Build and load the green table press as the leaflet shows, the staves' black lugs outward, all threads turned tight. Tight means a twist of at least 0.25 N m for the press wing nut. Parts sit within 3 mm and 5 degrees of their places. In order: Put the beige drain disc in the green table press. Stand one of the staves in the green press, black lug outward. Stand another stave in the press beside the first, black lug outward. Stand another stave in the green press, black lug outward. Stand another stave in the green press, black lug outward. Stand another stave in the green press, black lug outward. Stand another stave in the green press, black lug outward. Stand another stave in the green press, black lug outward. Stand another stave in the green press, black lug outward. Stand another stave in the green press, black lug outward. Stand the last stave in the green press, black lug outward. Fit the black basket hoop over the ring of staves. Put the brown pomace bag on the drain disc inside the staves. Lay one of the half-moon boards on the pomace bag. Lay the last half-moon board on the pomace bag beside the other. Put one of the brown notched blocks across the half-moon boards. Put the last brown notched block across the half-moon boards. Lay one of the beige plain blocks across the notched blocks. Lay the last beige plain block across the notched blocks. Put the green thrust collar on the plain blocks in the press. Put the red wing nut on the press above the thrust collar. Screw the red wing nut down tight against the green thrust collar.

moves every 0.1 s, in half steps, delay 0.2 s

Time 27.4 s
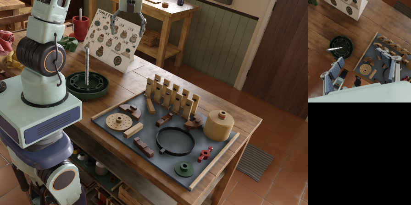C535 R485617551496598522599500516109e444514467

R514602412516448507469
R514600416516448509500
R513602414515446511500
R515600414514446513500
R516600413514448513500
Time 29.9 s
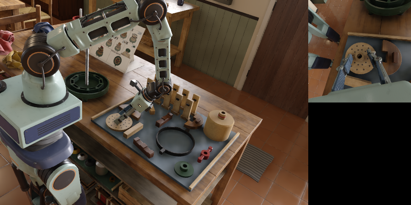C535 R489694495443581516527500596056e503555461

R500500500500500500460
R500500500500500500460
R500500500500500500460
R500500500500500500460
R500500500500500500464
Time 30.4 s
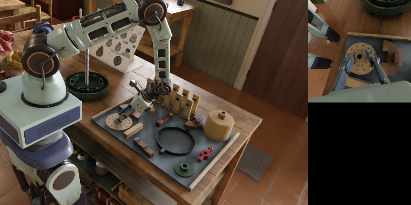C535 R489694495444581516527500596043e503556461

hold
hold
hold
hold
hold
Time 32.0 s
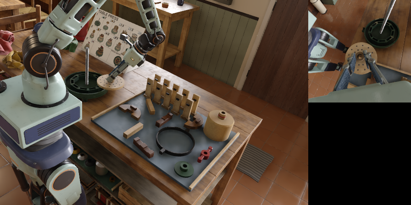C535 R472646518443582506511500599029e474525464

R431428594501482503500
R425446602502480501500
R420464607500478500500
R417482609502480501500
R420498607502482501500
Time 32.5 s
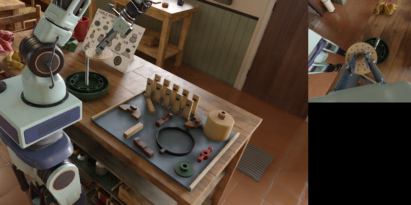C535 R454629540442581497495500600029e466523472

R439514580502486501500
R463526551502490501500
R486520522
R498508505
hold
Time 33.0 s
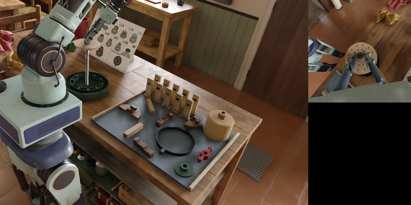C535 R438631561443581488480501598029e465534491

hold
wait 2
R501502498
R502506496499500502500
R502508496
R501510498
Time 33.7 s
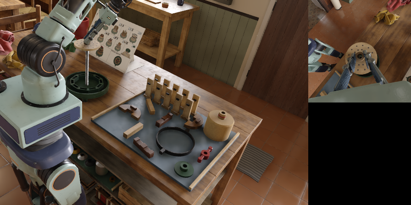C535 R438631561443581489481500598029e465535491

R500514500
R499516502
R500510500
hold
hold
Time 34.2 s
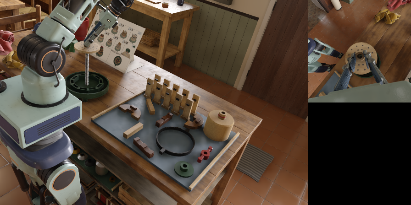C535 R438635561442581488481500598029e466537492

hold
R500532500
R500564500e508526521
R499588502e513538530
R501596503e516544532
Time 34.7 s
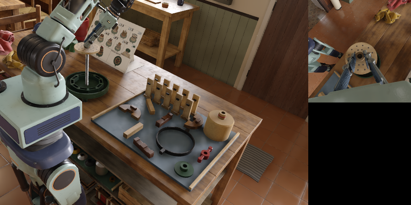C535 R438637561442581488481500598029e467538493

R500598500502500501500e519548531
R500596500
R500598500
R501594503
R500592500
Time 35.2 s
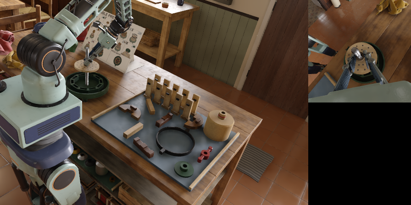C535 R438663561441580488481500598029e471551501

R500582500
R500558500
R502536501
R500518500
hold
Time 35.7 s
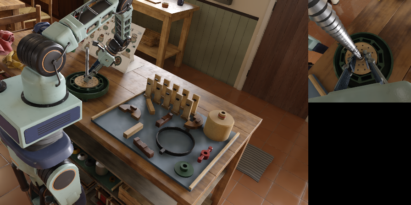C535 R438686561441580488481500598029e475566508

hold
hold
hold
R500500500500500500511
hold
hold
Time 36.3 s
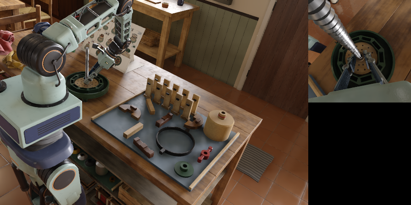C535 R438688561442580489481500598029e475567508

hold
R508486502
R521464503
R531448505
R531446505
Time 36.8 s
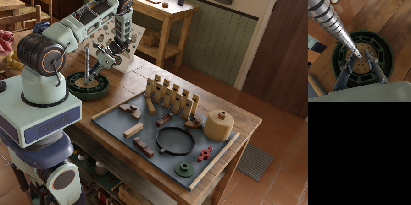C535 R439686561442580489481500598040e475566508

R522458506
R510480502
hold
hold
hold
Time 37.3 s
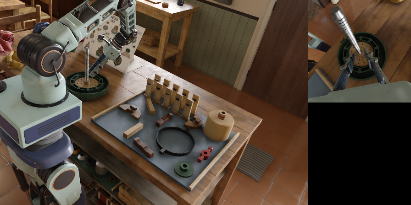C535 R445676562442581489481500598040e476561504

hold
R517498497501518498514e504482486
R536494494500538496500
R555488490500554496500
R567486489501566494500
R571486489499570493500
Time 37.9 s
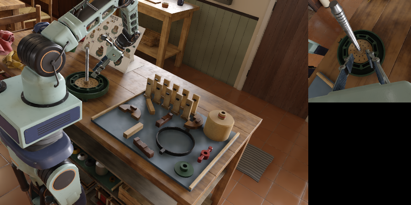C535 R450675561442582500499500600052e477557501

R571486489496570494500
R573486489496572494500
R573486489496572494500
R574486488496572494500e484458464
R573486489494570495500e477462474
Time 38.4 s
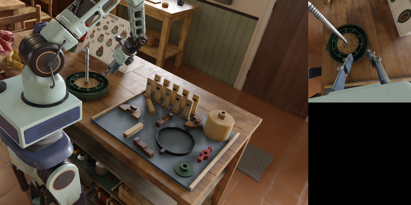C535 R472671558461586534567500574054e481541483

R573486489493570497500e476466480
R574486488493572497500
R572486487493572497500
R572486487492572498500
R574486488491572500500
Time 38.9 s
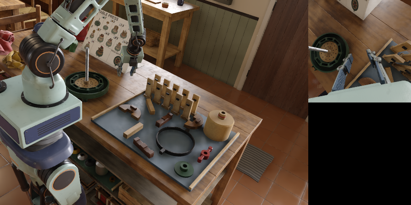C535 R490668555489589545597501523054e476534478

R574486488491572500500
R574486488491572500500
R570488486493568501500
R558490489495556502500
R541492492495540502500
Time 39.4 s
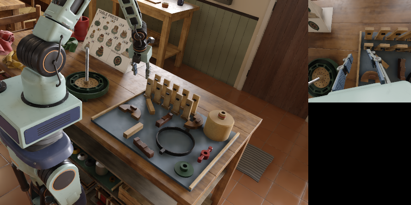C535 R510664551516592536590501457054e461529486

R522496495496522500500
hold
hold
hold
hold
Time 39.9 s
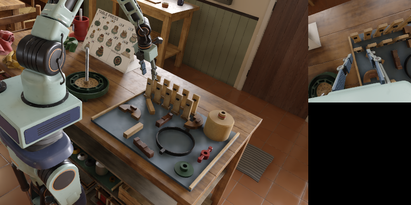C535 R517662550523593529577501436054e451532495

hold
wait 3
R502524510
R504546520501500498500
R508550521
R509536515
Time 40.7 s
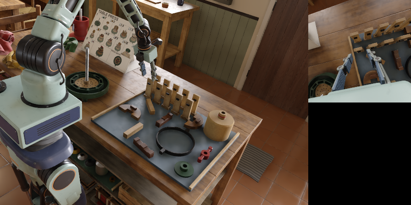C535 R517667552523593529577500436054e454535498

R504520506
hold
hold
R500500500500500500460
R500500500500500500460
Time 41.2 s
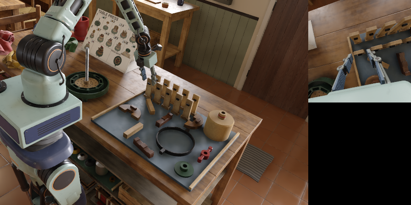C535 R518672554524593529577500436054e457539500

R500500500500500500460
R500500500500500500460
hold
hold
hold
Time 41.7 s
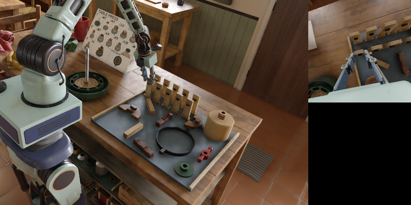C535 R519673554524593529577500436035e457539500

hold
R498472499e479486497
R494446499500494500500e468472488
R468446498500472500500e488460464
R441464499501448498500e514458445
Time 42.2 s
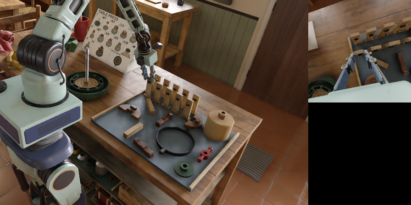C535 R518669554524593529578500437035e455538500

R430476499503434499500
R424482498502432501500
R421484499499428502500
R422484497499428502500
R424484498502430501500
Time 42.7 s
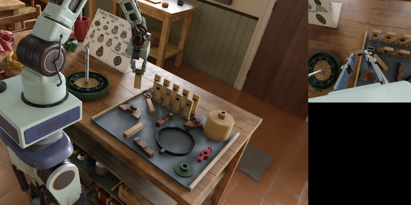C535 R501660553507592538599499484035e458528486

R424484498502430501500
R425484496499430502500
R422486497499428502500e496498500
R422486497500430500500
R424484498502432501500
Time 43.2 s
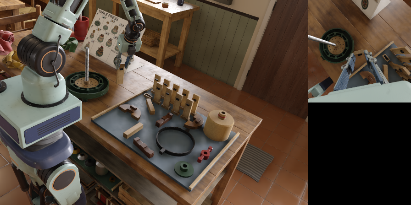C535 R481656553482592534587500549035e461525480

R427486497499432502500
R431496497499434502500
R450522499499454502500
R474542499499476502500
R491532500
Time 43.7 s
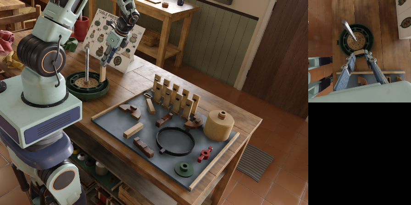C535 R460655552464592516540500591035e460527484

R500512500502498501500
hold
hold
R501502503501502503500
R501506503500502504500
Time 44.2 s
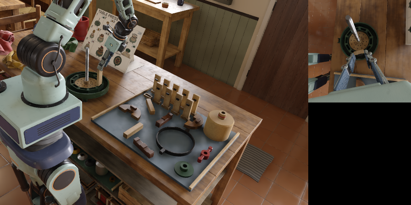C535 R459659552463592515537500593035e462530486

R502508501500500504500
R502510501
R500514500
R500516500
hold
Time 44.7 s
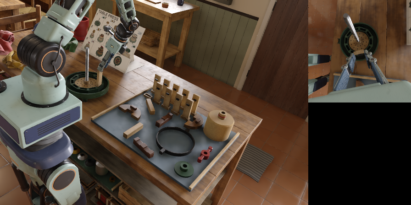C535 R459661552461591515537500593035e464531487

hold
R500500500
hold
R500502500
R498510499
R497518501
R499520502
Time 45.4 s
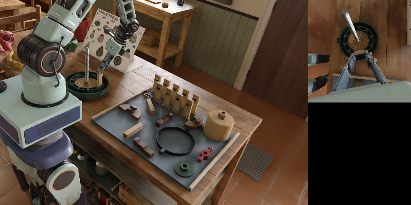C535 R459663552461591515537500593035e465532488

R499518502
R500512500
hold
hold
hold
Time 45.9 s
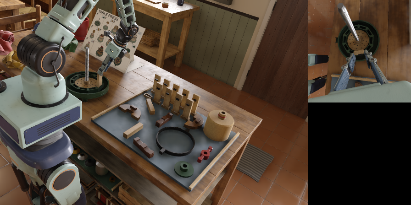C535 R459666552461591515537500593035e467535489

R498508499500500500510
R498508499500500500506
hold
hold
R505488498
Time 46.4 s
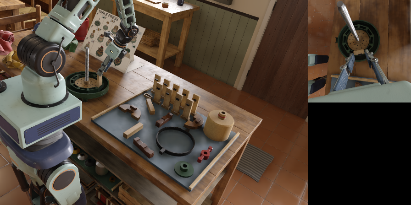C535 R459667552460590515537501593043e467535489

R515470496
R521456492e484476482
R522452490
R514464493
hold
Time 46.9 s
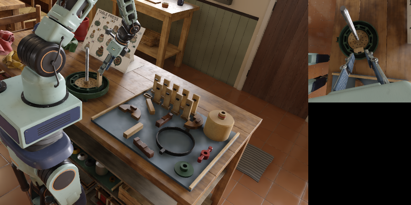C535 R462662551461591516537500593041e465532487

hold
hold
R519502498499518497513
R542502495499536497500
R563502492500554500500
